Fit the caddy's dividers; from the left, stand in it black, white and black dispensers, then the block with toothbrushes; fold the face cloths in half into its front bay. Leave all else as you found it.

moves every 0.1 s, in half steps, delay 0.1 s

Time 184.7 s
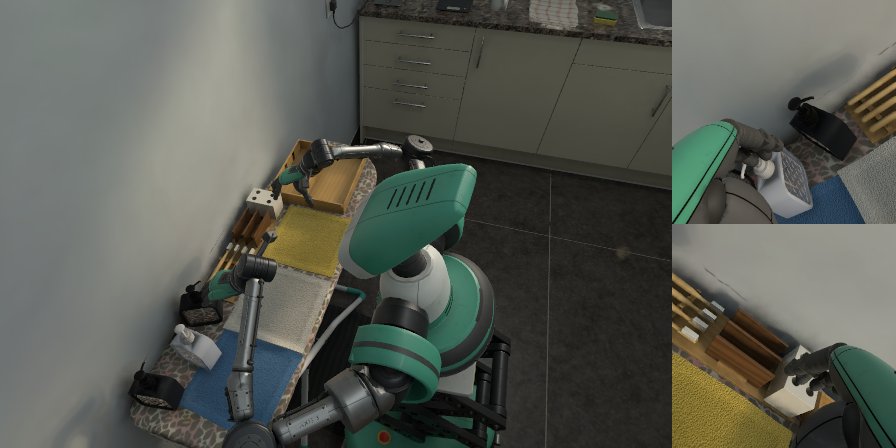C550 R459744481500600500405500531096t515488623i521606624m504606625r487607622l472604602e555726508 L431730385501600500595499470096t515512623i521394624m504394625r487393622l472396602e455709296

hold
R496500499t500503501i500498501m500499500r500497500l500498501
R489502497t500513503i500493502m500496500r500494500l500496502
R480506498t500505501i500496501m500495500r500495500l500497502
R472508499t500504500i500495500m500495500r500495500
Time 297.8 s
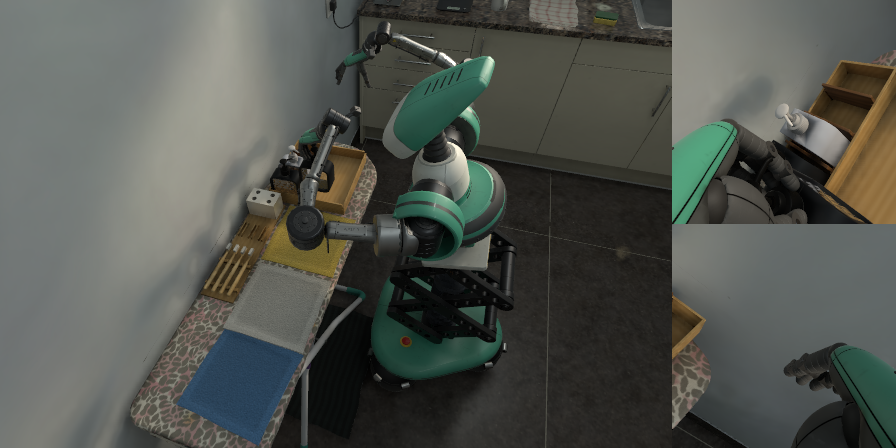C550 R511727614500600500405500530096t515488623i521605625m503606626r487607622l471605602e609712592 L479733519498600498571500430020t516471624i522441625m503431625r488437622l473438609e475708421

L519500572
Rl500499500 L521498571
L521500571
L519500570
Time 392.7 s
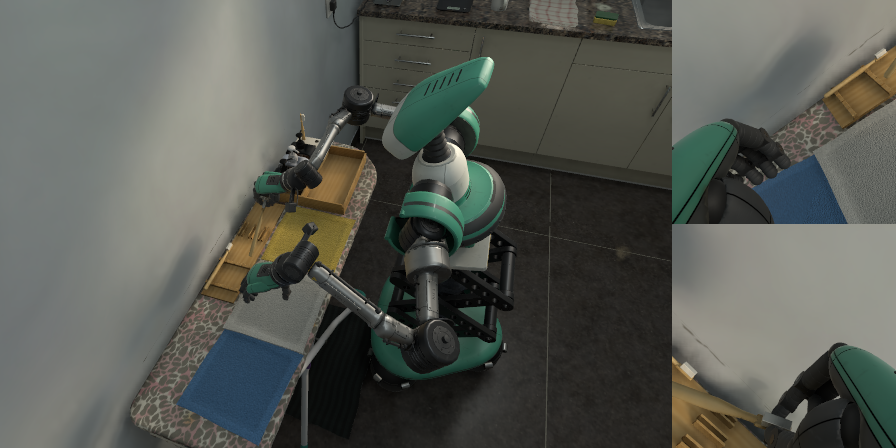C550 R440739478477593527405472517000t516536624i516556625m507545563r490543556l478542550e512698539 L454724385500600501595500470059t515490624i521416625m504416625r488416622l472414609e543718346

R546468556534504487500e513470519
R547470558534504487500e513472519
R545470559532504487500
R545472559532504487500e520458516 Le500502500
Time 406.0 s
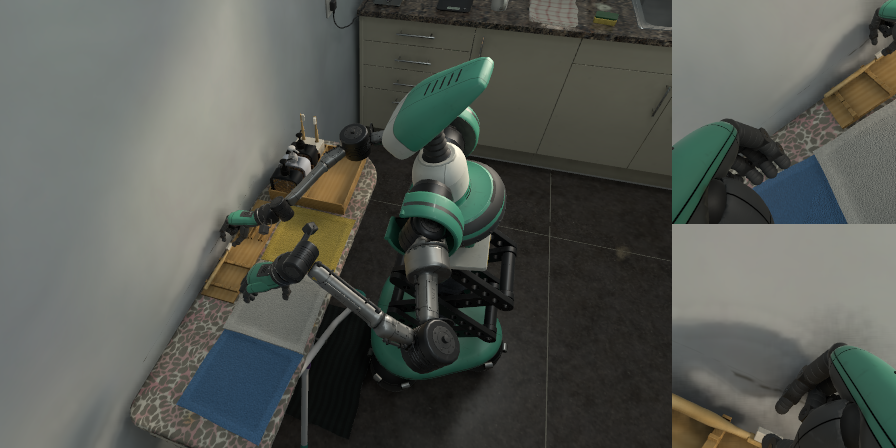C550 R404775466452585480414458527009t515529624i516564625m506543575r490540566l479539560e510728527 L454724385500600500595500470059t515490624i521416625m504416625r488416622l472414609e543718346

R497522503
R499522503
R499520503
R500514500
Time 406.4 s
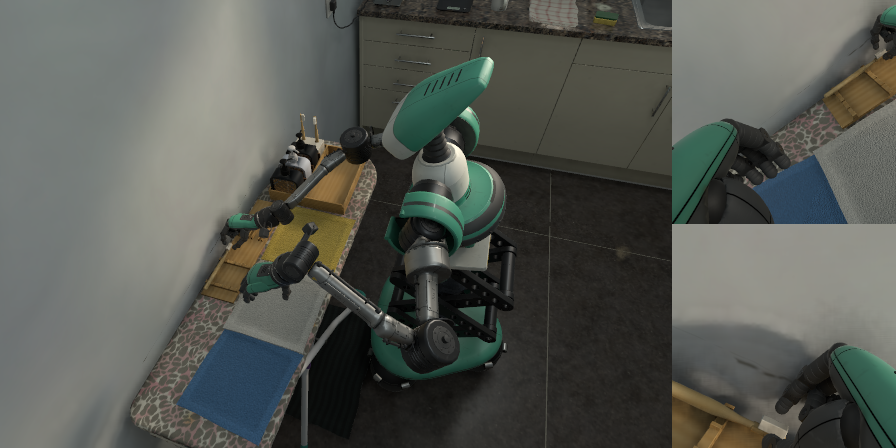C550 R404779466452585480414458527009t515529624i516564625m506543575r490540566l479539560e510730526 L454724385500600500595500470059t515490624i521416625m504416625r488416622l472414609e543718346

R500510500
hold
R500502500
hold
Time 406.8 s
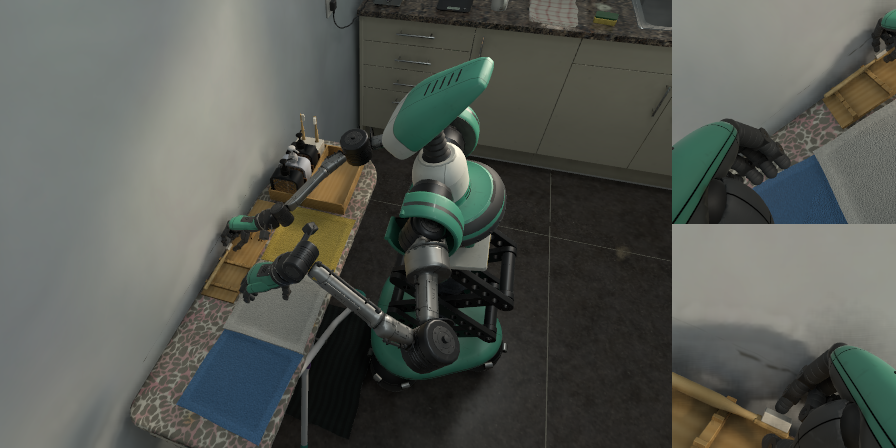C550 R403781466452585480414457527009t515529624i516564625m506543575r490540566l479539560e510731525 L454724385500600500595500470059t515490624i521416625m504416625r488416622l472414609e543718346

hold
Rt500503500i500499500
Rt500506500i500496500
R500500500
Rt500505500i500496500
R500500500t500505500i500496500
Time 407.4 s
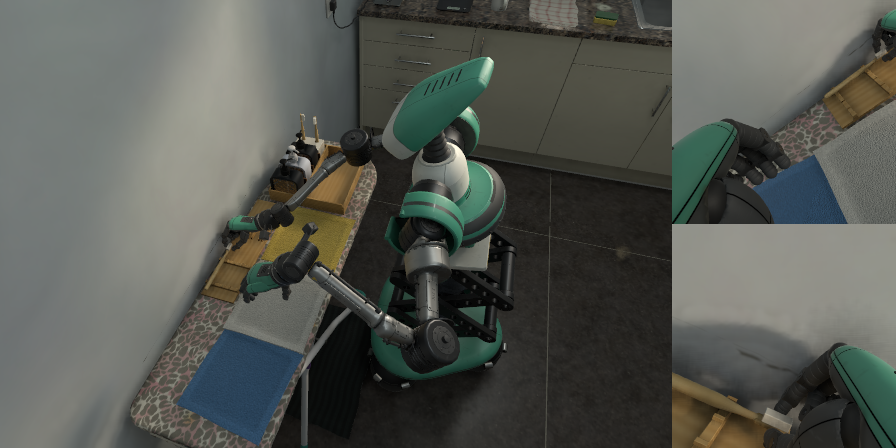C550 R403781466452585480414457527002t515535625i516560625m506543575r490540566l479539560e510731524 L454724385500600500595500470059t515490624i521416625m504416625r488416622l472414609e543718346

Rt500505500i500496500
Rt500501500i500499500
Rt501505498i501495498m500500499r500501499l500500499
Rt501509496i501491496m500500497r500500497l500500497
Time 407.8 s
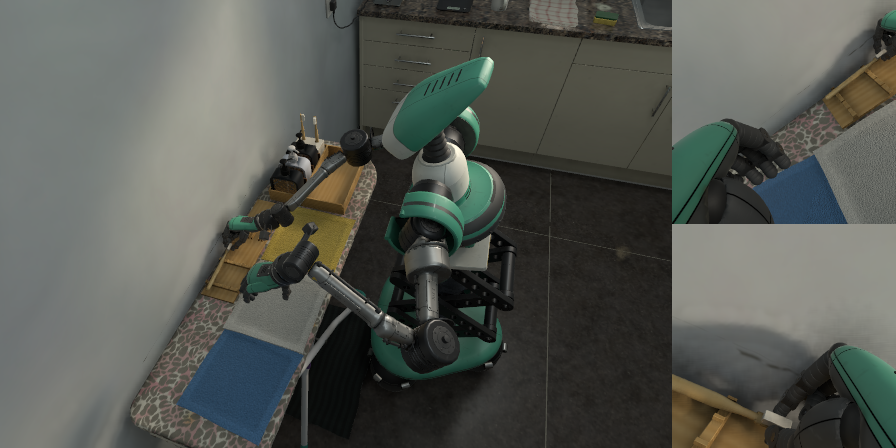C550 R403781466452585480414457527000t515537625i516559626m506543575r490540566l479539560e510731524 L454724385500600500595500470059t515490624i521416625m504416625r488416622l472414609e543718346

Rt501511495i502490496l501500497
Rt501511496m500500497r500500497
Rm500500497r500500497l501501497
Rm500500497
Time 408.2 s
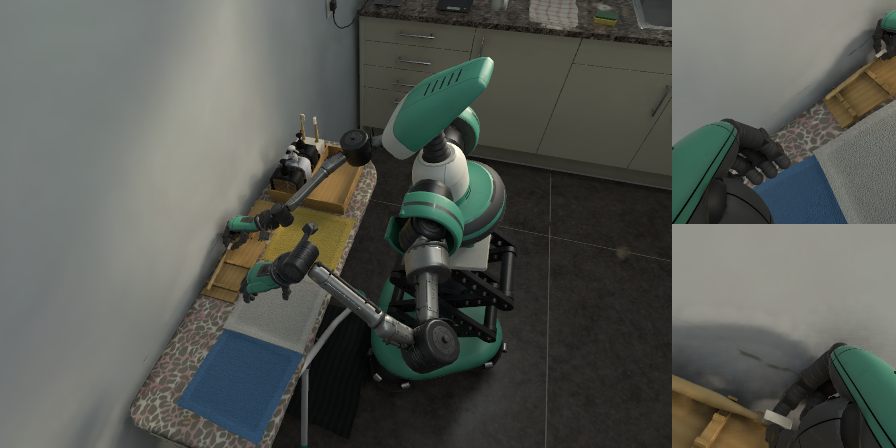C550 R403781466452585480414457527000t515538624i516557625m506544571r491540562l479539556e510731524 L454724385500600500595500470059t515490624i521416625m504416625r488416622l472414609e543718346

Rm500500497r500500497
Rm500500497r500500497l500500498
hold
Rm500500497r499501498l500500498
hold
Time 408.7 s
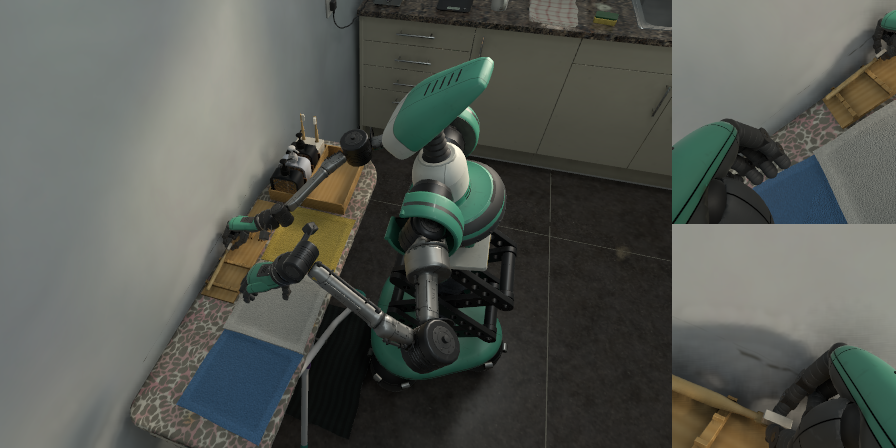C550 R403781466452585480414457527000t515538624i516557625m507544567r491540558l479540553e510731524 L454724385500600500595500470059t515490624i521416625m504416625r488416622l472414609e543718346

R500494500m500500497l500501499
R502488499r500501499l500501499
R503480501
R504476501m500501498r500501499l500501499
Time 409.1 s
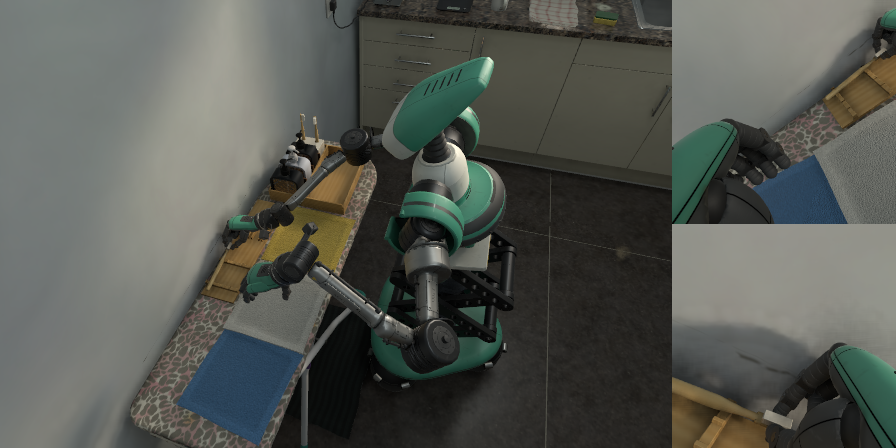C550 R404779466452585480414457527000t515538624i516557625m507544564r490541557l478541552e510730525 L454724385500600500595500470059t515490624i521416625m504416625r488416622l472414609e543718346

R506472498
R506470498
R508470497i501490497r500502499
R508470499
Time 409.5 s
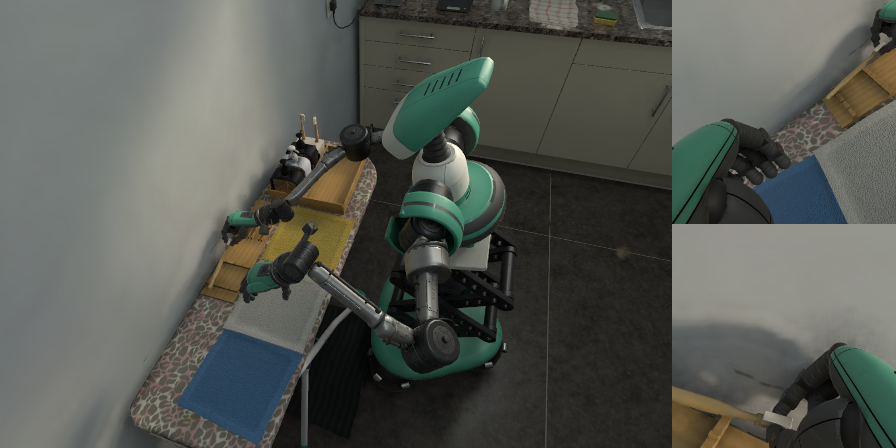C550 R405773466452585480414457527000t515538624i516558625m507545562r490542556l478542551e510727528 L454724385500600501595500470059t515490624i521416625m504416625r488416622l472414609e543718346

R508472497
R508476497
R506480498
R504484499
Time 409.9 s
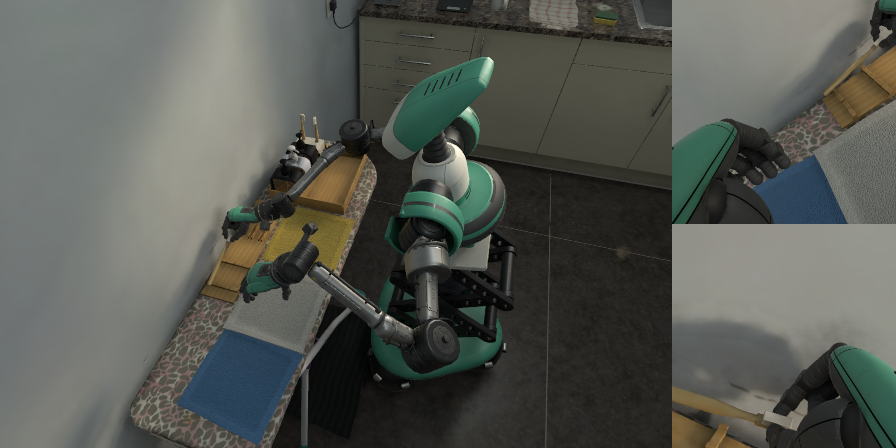C550 R406768466452585480414457527000t515538624i516558625m507545562r490543556l478542551e509725530 L454724385500600500595500470059t515490624i521416625m504416625r488416622l472414609e543718346

hold
hold
hold
R508486504503500497500
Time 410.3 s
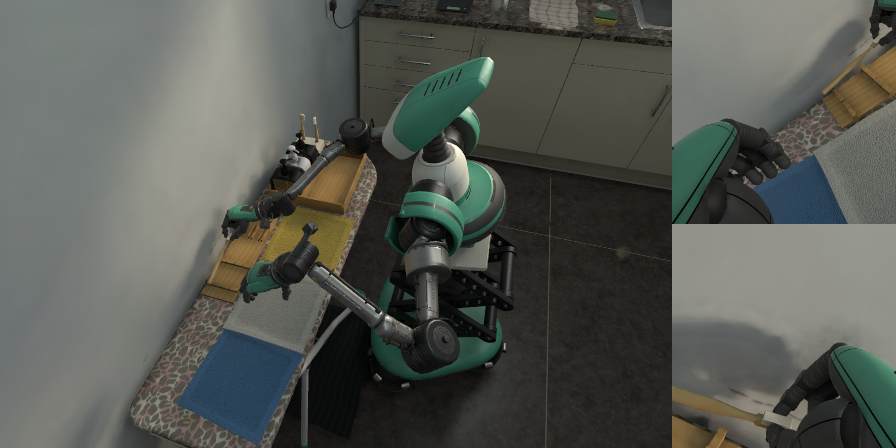C550 R406767466452585480414457527000t515538624i516558625m507545562r490543556l478542551e509724530 L454724385500600500595500470059t515490624i521416625m504416625r488416622l472414609e543718346

R514472510509500495500
R520454516517502494500
R526444521522504491500
R529434524524504490500t503510497
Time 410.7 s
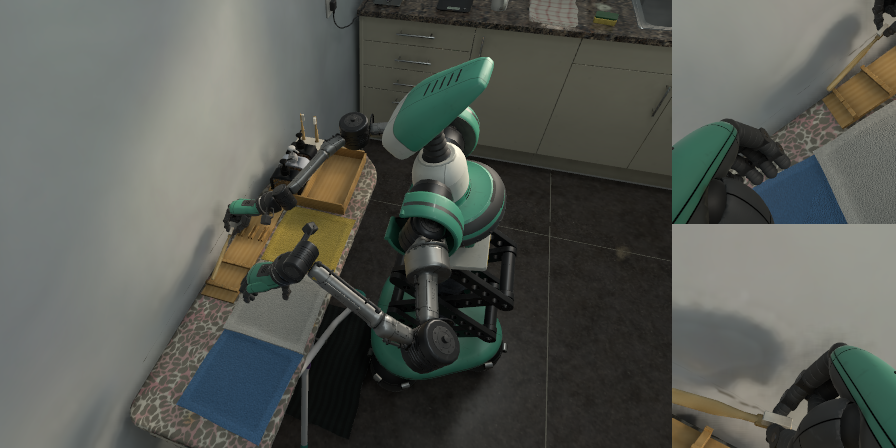C550 R409761468454588487413458525000t515538624i516557625m507545562r490543556l478542551e509720532 L454724385500600500595500470059t515490624i521416625m504416625r488416622l472414609e543718346

R532432525526504489500
R534430527527504487500
R534430527527504487500
R533432529527504487500
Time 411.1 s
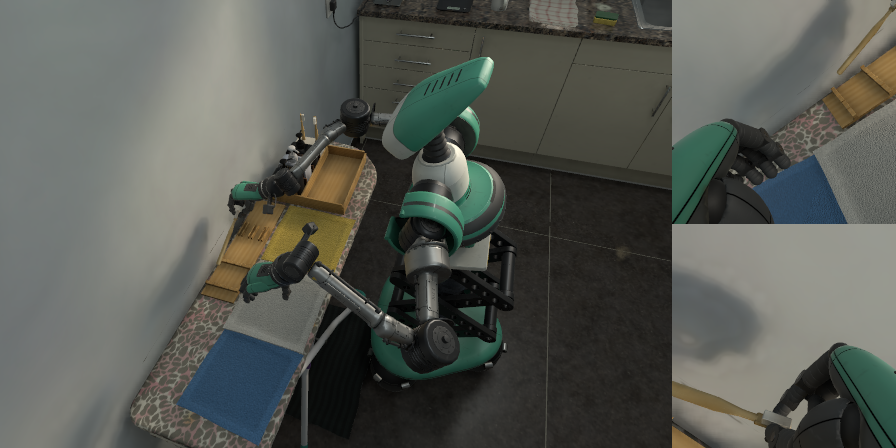C550 R417745475462592507410462520000t516538624i516557625m507545562r490543556l478542551e510707535 L454724385500600501595500470059t515490624i521416625m504416625r488416622l472414609e543718346

R532434532528504489500
R532438540528504489500
R532442546528504489500e511462513
R532446551525506487500e511466513
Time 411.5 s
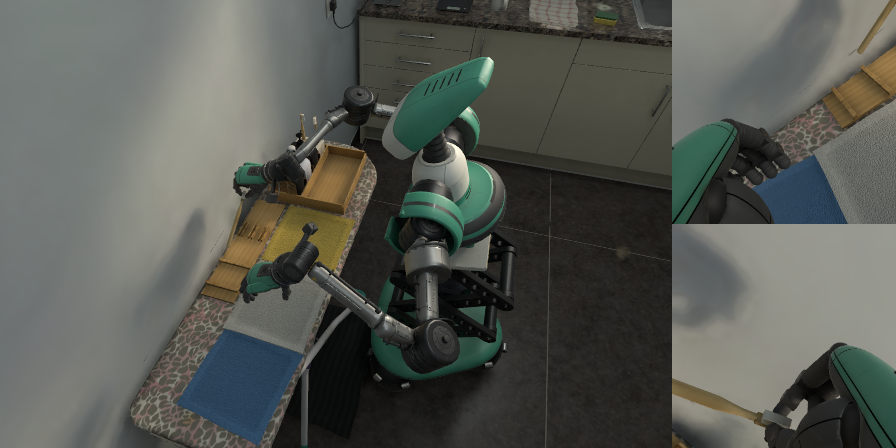C550 R423734482469592524408465515000t516538624i516557625m507545562r490543556l478542551e511699536 L454724385500600501595500470059t515490624i521416625m504416625r488416622l472414609e543718346

R532448551525506487500e514466516
R530450551526504489500
R530450551528504489500
R530448553526504489500
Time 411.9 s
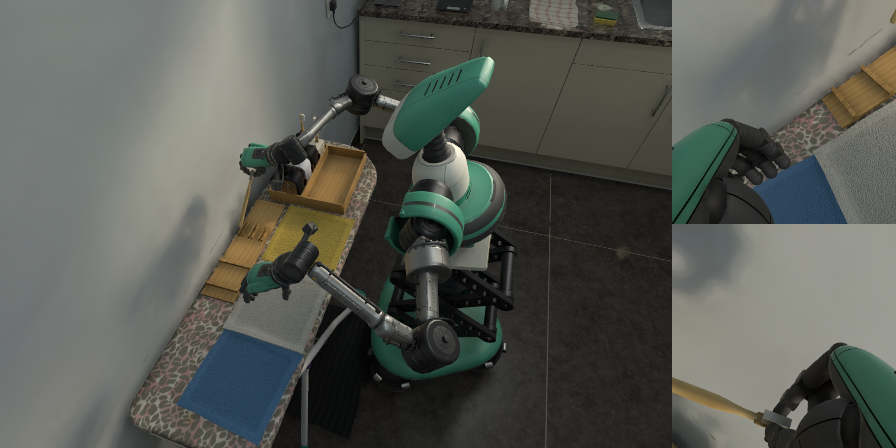C550 R431722495478587544405471512000t516538624i516557625m507545562r490543556l478542551e515690541 L454724385500600500595500470059t515490624i521416625m504416625r488416622l472414609e543718346

R532450553525504487500
R533450554526506489500t501510497
R532452553526506489500
R530452553526504489500
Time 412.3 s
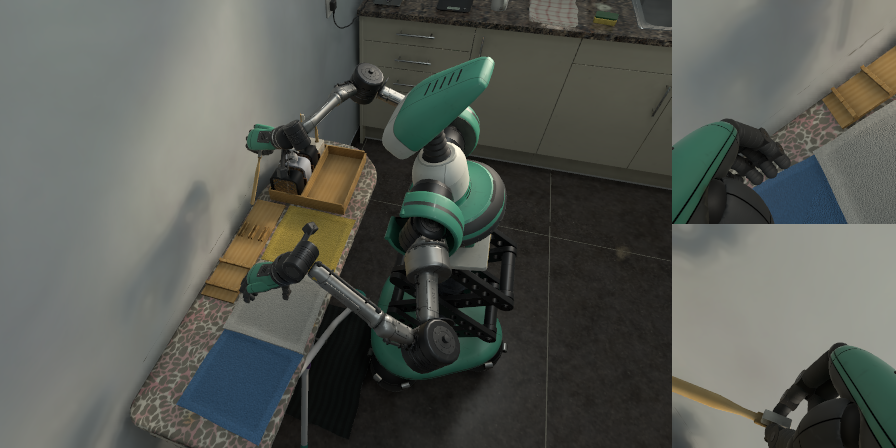C550 R437713505485580558404475510000t516538624i516557625m507545562r490543556l478542551e517685543 L454724385500600501595500470059t515490624i521416625m504416625r488416622l472414609e543718346

R530454553525504487500
R528460560525504487500
R525468563524504490500
R523478570520504491500
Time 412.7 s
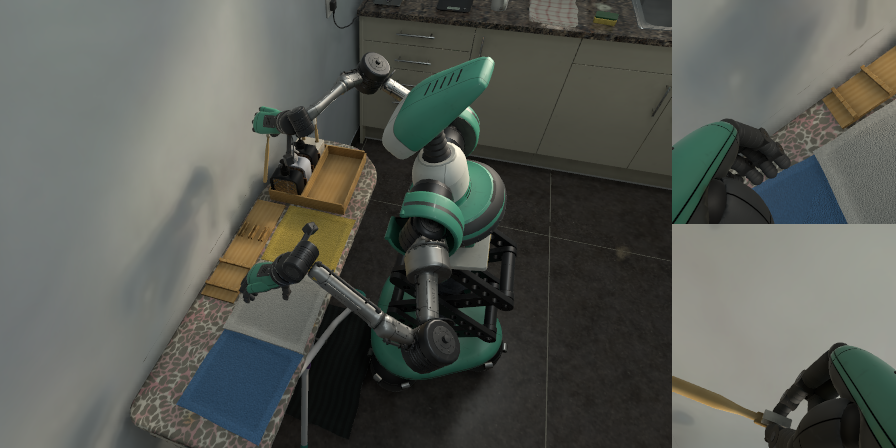C550 R443703518493570572402482509000t516538624i516557625m507545562r490543556l478542551e522679547 L454724385500600501595500470059t515490624i521416625m504416625r488416622l472414609e543718346

R520486573518504492500e530478534
R519490578518504492500e535478537
R519492578518504492500
R519494576518504492500
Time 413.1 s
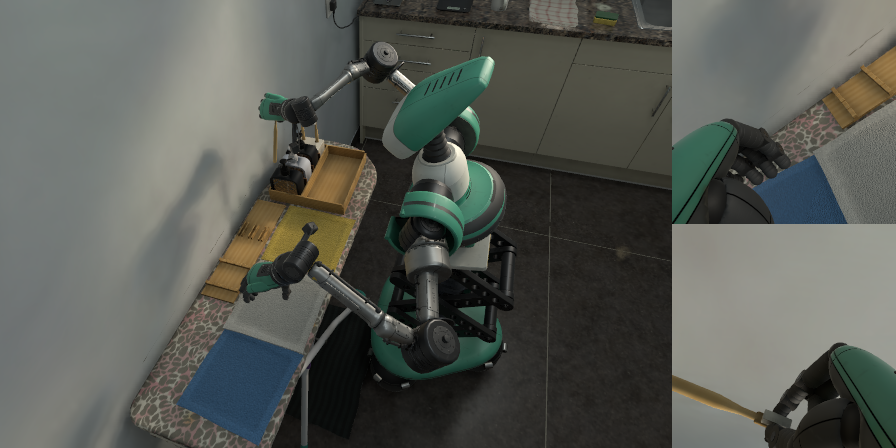C550 R449700536500558581401487509000t516538624i516557625m507545562r490543556l478542551e530674557 L454724385500600501595500470059t515490624i521416625m504416625r488416622l472414609e543718346

R519492576518504492500
R519492578520504491500
R520492580520502491500
R519492578518502492500
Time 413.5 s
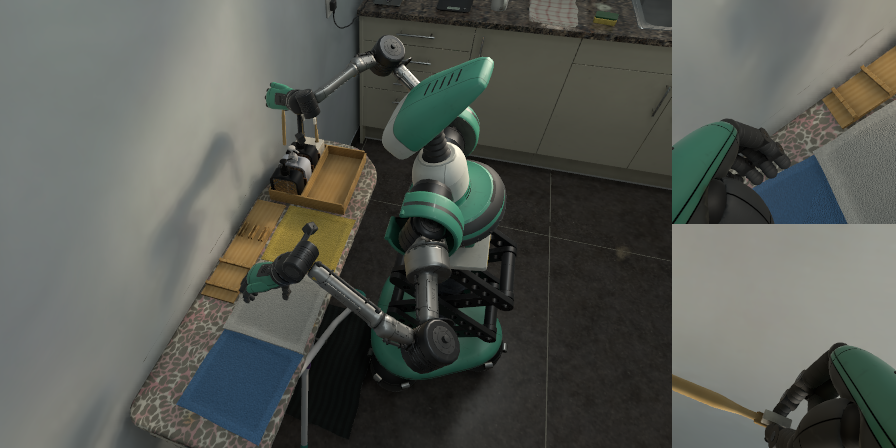C550 R453698552505546589401492509000t516538624i516557625m507545562r490543556l478542551e536673565 L454724385500600501595500470059t515490624i521416625m504416625r488416622l472414609e543718346

R519494576519504494500
R518502572519504494500
R516514568516502492500
R513530559509502495500
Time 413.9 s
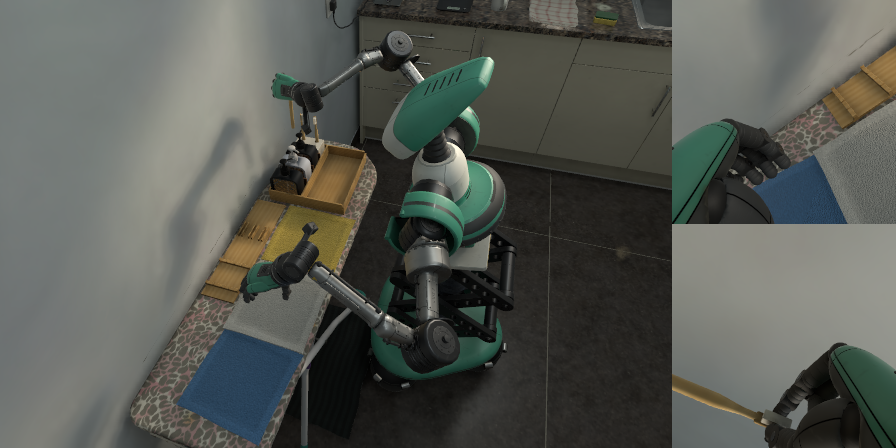C550 R456698566508535593401495510000t516538624i516557625m507545562r490543556l478542551e541674570 L454724385500600501595500470059t515490624i521416625m504416625r488416622l472414609e543718346

R512546549
R507562534t500509497
R504572520
R501574508
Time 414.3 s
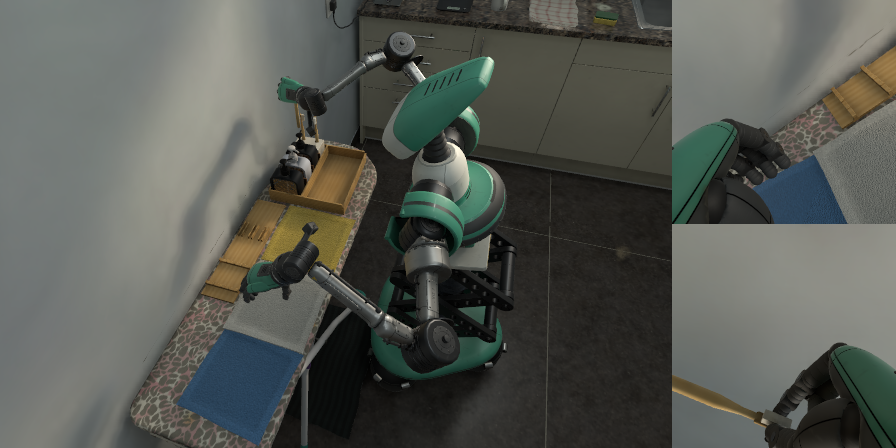C550 R458711575509533594401496511000t515538624i516557625m507545562r490543556l478542551e545679577 L454724385500600500595500470059t515490624i521416625m504416625r488416622l472414609e543718346

R501568504
R500556500
R500542500
R500522500
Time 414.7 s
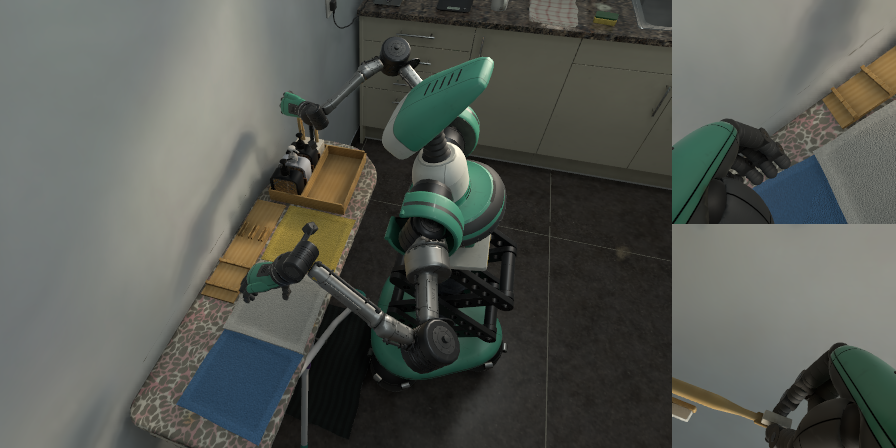C550 R458722576509533594401496511000t515538624i516557625m507545562r490543556l478542551e543683578 L454724385500600500595500470059t515490624i521416625m504416625r488416622l472414609e543718346

hold
hold
hold
hold
R498504501
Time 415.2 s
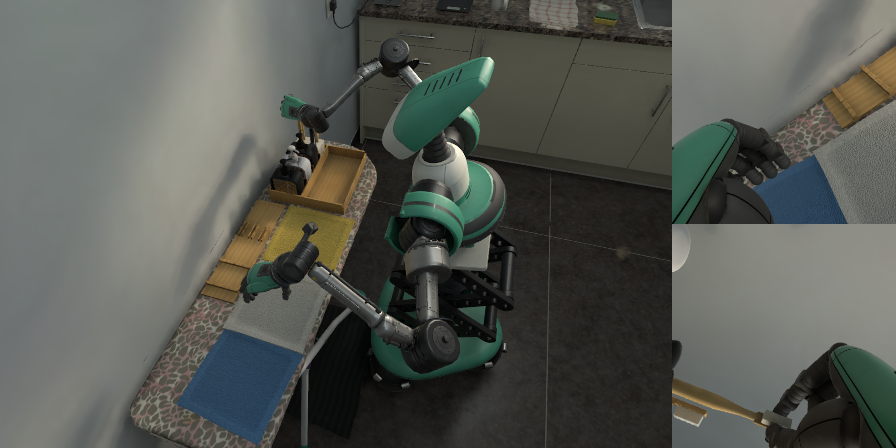C550 R458724576509533594401496511000t515538624i516557625m507545562r490543556l478542551e542684578 L454724385500600500595500470059t515490624i521416625m504416625r488416622l472414609e543718346

R496508501
R494512502
R492510503
hold
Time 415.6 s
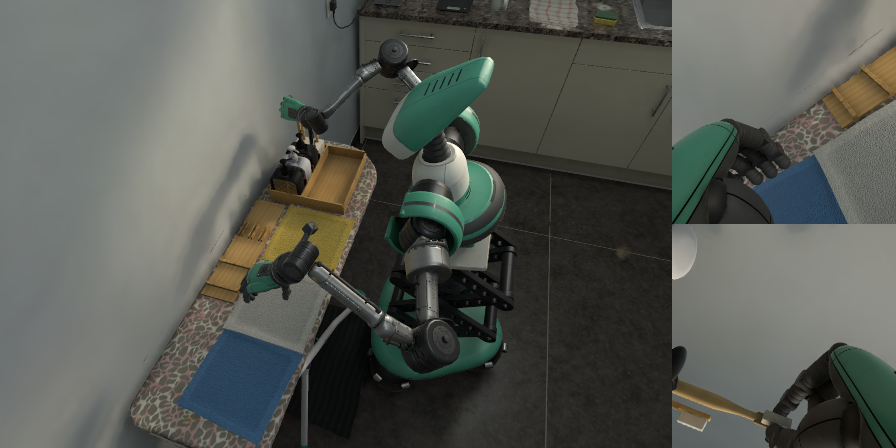C550 R457725576509533594401496511000t515538624i516557625m507545562r490543556l478542551e541684578 L454724385500600500595500470059t515490624i521416625m504416625r488416622l472414609e543718346

R500502500
hold
hold
R500500500
hold
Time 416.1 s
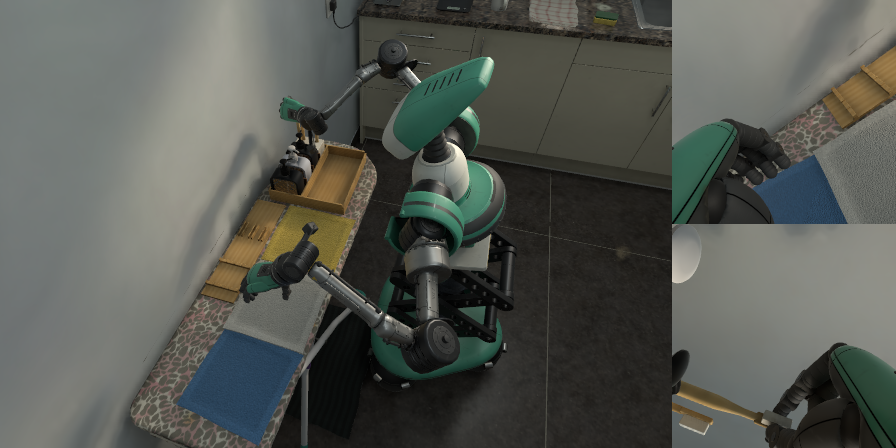C550 R457726576509533594401496511000t515538624i516557625m507545562r490543556l478542551e541685577 L454724385500600500595500470059t515490624i521416625m504416625r488416622l472414609e543718346

R500502500
R500502500
R500506500
R500508500
R500512500
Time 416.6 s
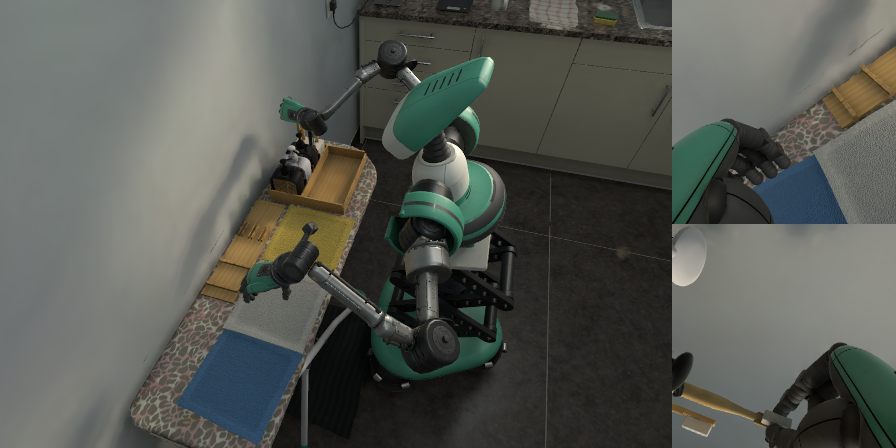C550 R457727576509533594401496511000t515538624i516557625m507545562r490543556l478542551e541685577 L454724385500600500595500470059t515490624i521416625m504416625r488416622l472414609e543718346

R500512500
hold
hold
hold
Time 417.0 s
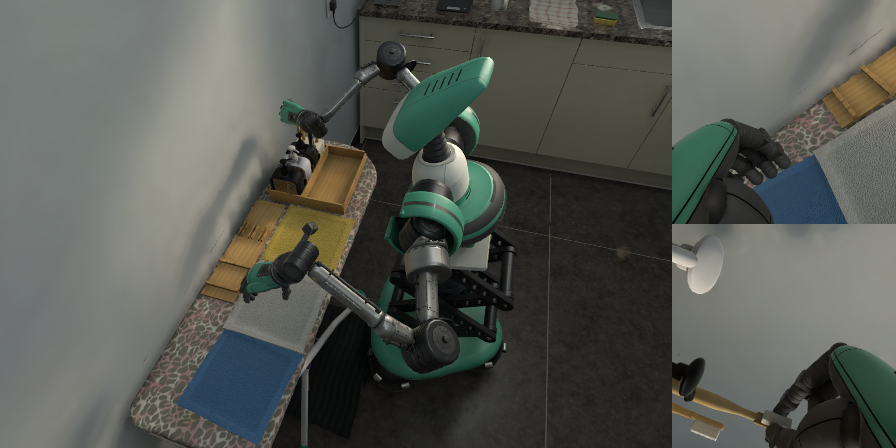C550 R457729576509533594401496511000t515538624i516557625m507545562r490543556l478542551e540686577 L454724385500600500595500470059t515490624i521416625m504416625r488416622l472414609e543718346

R502504499
R502512499
R500518500
R500522500
R500526500
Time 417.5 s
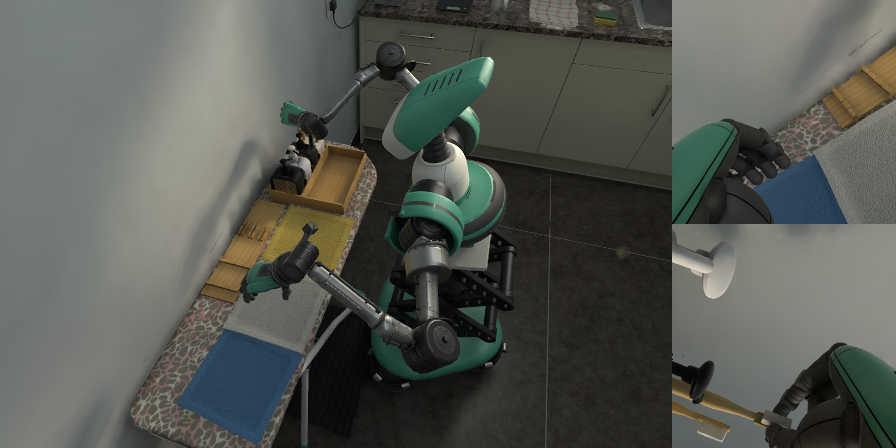C550 R457732576509533594401496511000t515538624i516557625m507545562r490543556l478542551e539687577 L454724385500600500595500470059t515490624i521416625m504416625r488416622l472414609e543718346

R500528500
R501528502
R503526501
R502520499
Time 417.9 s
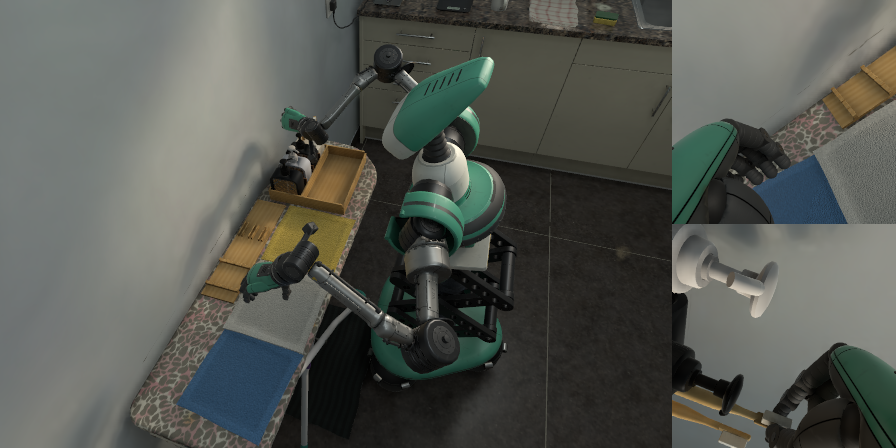C550 R457738576509532594401496511000t515538624i516557625m507545562r490543556l478542551e538689577 L454724385500600500595500470059t515490624i521416625m504416625r488416622l472414609e543718346

R500514500
hold
R500502500
hold
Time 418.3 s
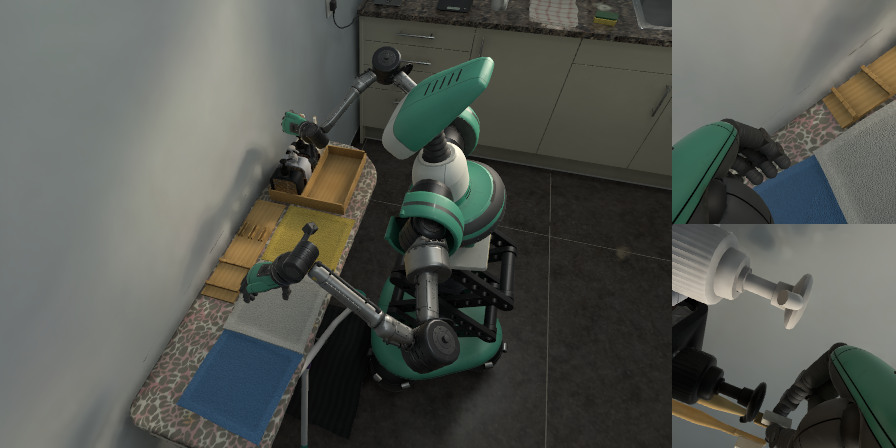C550 R457740576509533594401496511000t515538624i516557625m507545562r490543556l478542551e537690577 L454724385500600500595500470059t515490624i521416625m504416625r488416622l472414609e543718346

hold
Rt501505499i501494498
Rt500501500i500499500
Rt500499500i500501500
Rt500499500i500502500
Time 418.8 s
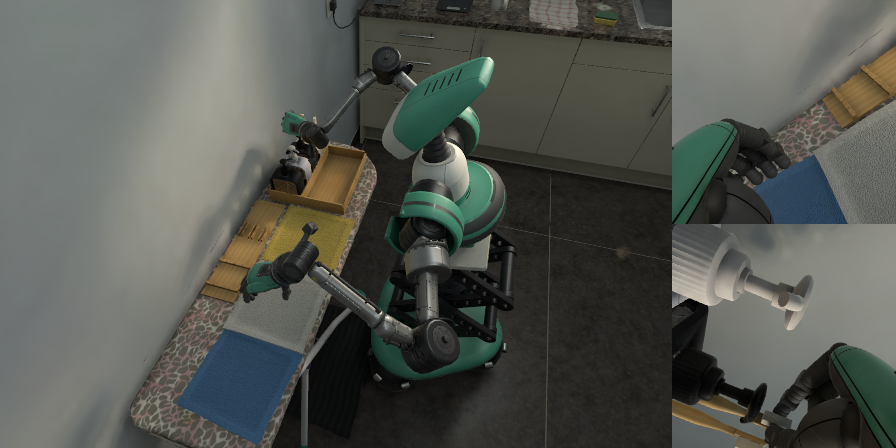C550 R457740576509533594401496511000t515537625i516558625m507545562r490543556l478542551e537690577 L454724385500600500595500470059t515490624i521416625m504416625r488416622l472414609e543718346

Rt500498500i500502500
Rt500497500i499503500
Rt500491500i499508500m500499504r500498504l500499503
Ri499506500
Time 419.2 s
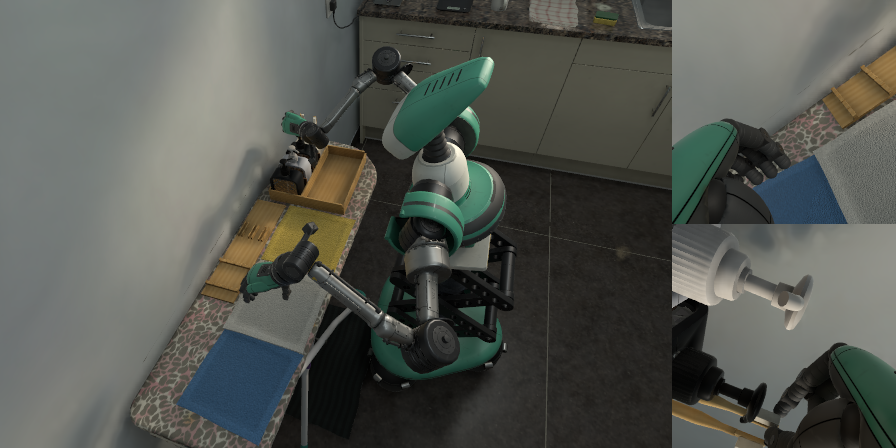C550 R457740576509533594401496511004t515534625i515561625m507545562r490543556l478542551e537690577 L454724385500600500595500470059t515490624i521416625m504416625r488416622l472414609e543718346

Ri500505500m500499508r500498507l501498506
Rt500497500m500500505r500500504
Rr500500504l500500503
Rm500500502l500500502
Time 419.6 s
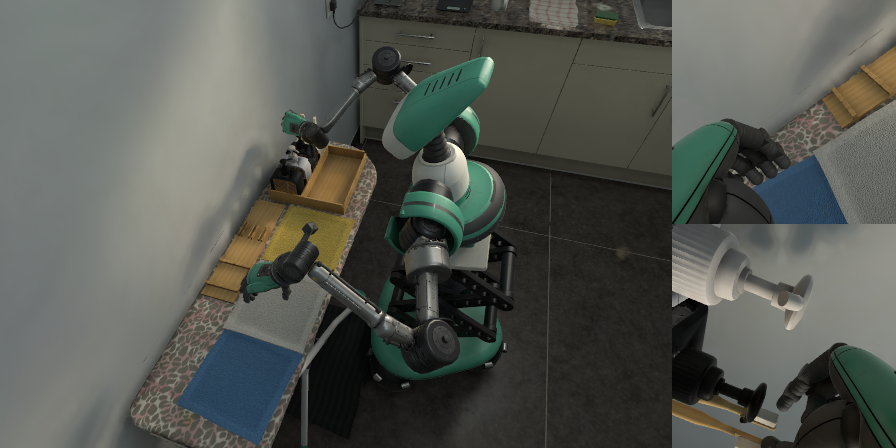C550 R457740576509533594401496511013t515527625i515567625m507543569r490541562l479539557e537690577 L454724385500600500595500470059t515490624i521416625m504416625r488416622l472414609e543718346

Rm499500502r500500502l500500502
Rr500500502
Rm500500502
Rm500500502r500499501
Rm500500502
R501490497m500500502
R504474492
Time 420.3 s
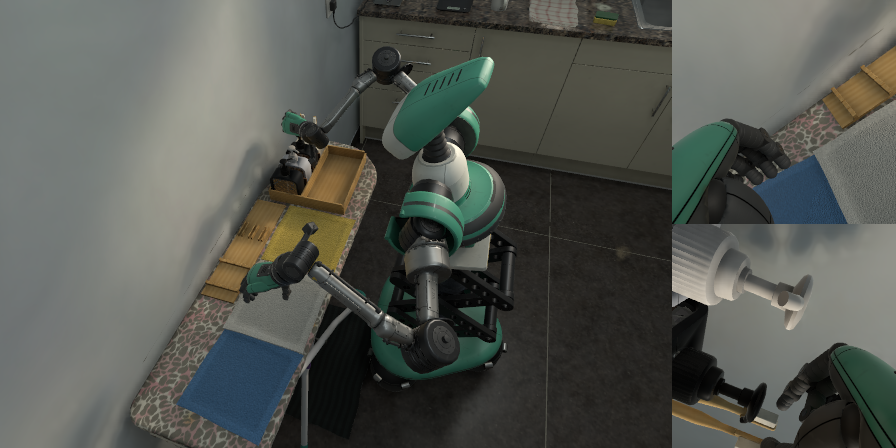C550 R457740576509533594401496511014t515527625i515568625m506543574r490540566l478539559e537690577 L454724385500600500595500470059t515490624i521416625m504416625r488416622l472414609e543718346

R511460488
R522452482496500501500
R534452480489504504500
R547456478479508507500
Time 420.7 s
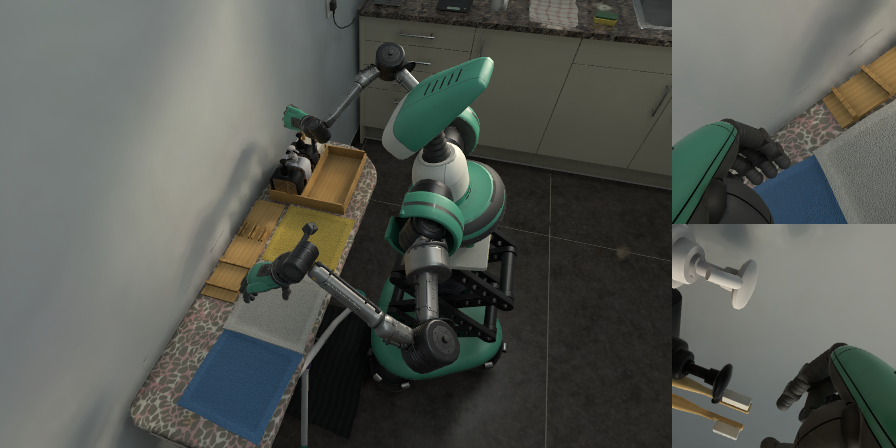C550 R461731573509536593401495512014t515527625i515568625m506543574r490540566l478539559e541686578 L454724385500600501595500470059t515490624i521416625m504416625r488416622l472414609e543718346

R558464479471510508500
R566470478467510509500
R569474479465510508500
R565480481465512508500
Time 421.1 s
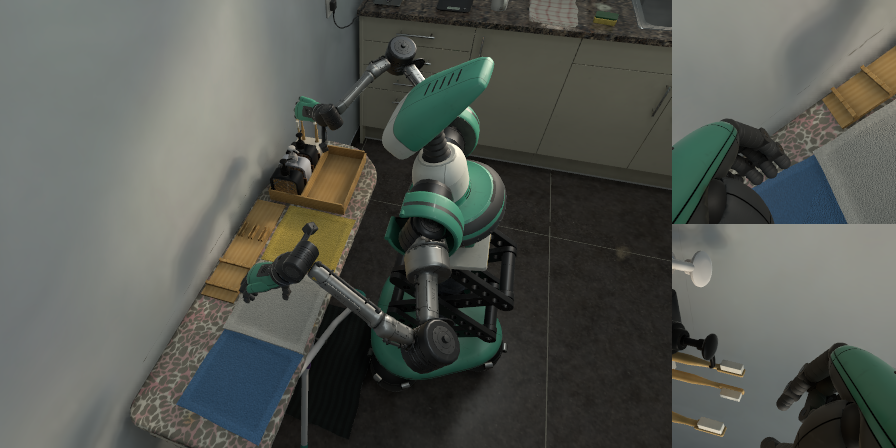C550 R472726568512554584402493518014t515526625i515568625m506543574r490540566l478539559e548684582 L454724385500600501595500470059t515490624i521416625m504416625r488416622l472414609e543718346

R561484482465512508500
R555490482467512509500
R553494482467512509500
R550498486465512508500
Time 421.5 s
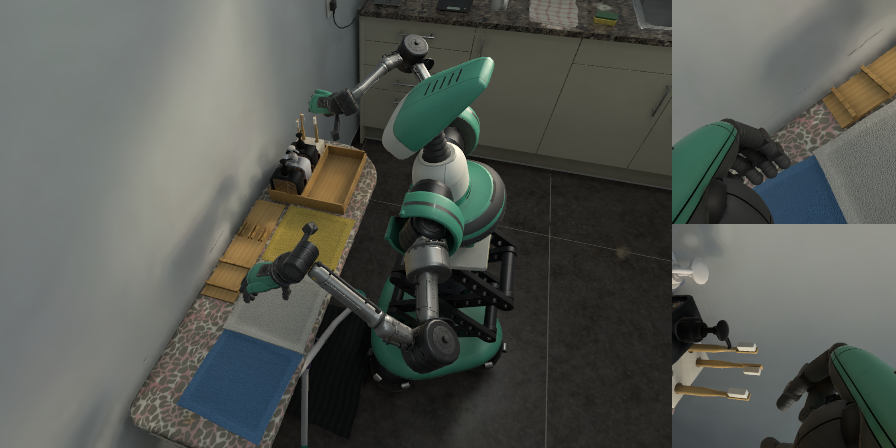C550 R485724564513573567404492528014t515526625i515568625m506543574r490540566l478539559e557686588 L454724385500600501595500470059t515490624i521416625m504416625r488416622l472414609e543718346

R550500486465512508500
R550500486466510507500
R548498486466510507500
R548500486465510508500
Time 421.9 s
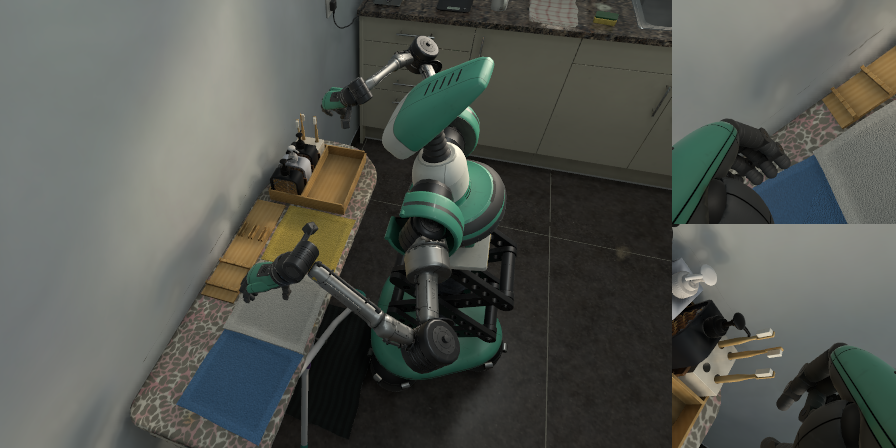C550 R496724559512589543407495537014t515526625i515568625m506543574r490540566l478539559e569691593 L454724385500600501595500470059t515490624i521416625m504416625r488416622l472414609e543718346

R548500486467512509500
R547500489469510508500
R539500489475508506500
R529500492480506502500
